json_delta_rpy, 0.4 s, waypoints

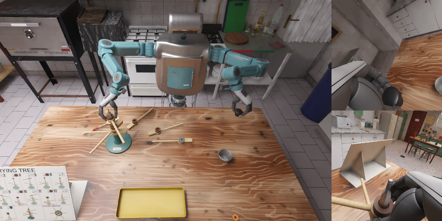R 615 -370 250, 42 18 -89, 39 -92 -1, 37, tips 15 20 125, 21 72 126, 4 70 125. L 529 335 293, 0 0 -100, -50 -87 0, 33, tips 16 -22 124, 22 -71 125, 4 -68 125. Base. Camera 1215 3 979, -68 -7 -73, -11 99 0

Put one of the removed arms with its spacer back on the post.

{"right": {"position": {"x": -0.4, "y": 0.2, "z": -50.1}, "rotation": {"roll": 0.0, "pitch": -0.1, "yaw": 0.1}, "grip": 0.22, "thumb": {"thumb_x": 1.2, "thumb_y": 12.5, "thumb_z": -2.3}, "index": {"index_x": -0.7, "index_y": -10.6, "index_z": -2.1}, "middle": {"middle_x": 0.3, "middle_y": -3.0, "middle_z": -0.9}}, "left": {"position": {"x": -0.1, "y": 0.1, "z": 0.2}, "grip": 0.18, "thumb": {"thumb_x": 2.1, "thumb_y": -20.1, "thumb_z": -5.1}, "index": {"index_x": -1.5, "index_y": 14.1, "index_z": -3.3}, "middle": {"middle_x": 0.4, "middle_y": 4.4, "middle_z": -1.4}}}
